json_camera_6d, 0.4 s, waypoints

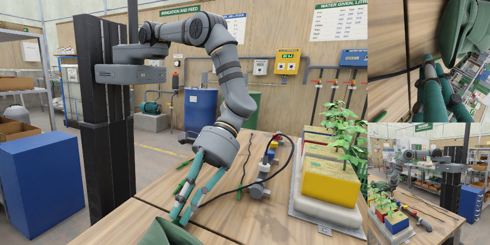R -11 193 416, -51 79 -34, 36 -17 -92, 15. Base. Camera 320, 2 -97 -25
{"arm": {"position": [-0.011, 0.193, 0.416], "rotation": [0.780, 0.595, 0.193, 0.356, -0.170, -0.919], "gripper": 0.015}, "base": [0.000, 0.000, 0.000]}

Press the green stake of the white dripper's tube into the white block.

{"arm": {"position": [0.040, 0.065, 0.419], "rotation": [0.911, 0.375, -0.170, -0.063, -0.281, -0.958], "gripper": 0.000}, "base": [0.000, 0.000, 0.000]}
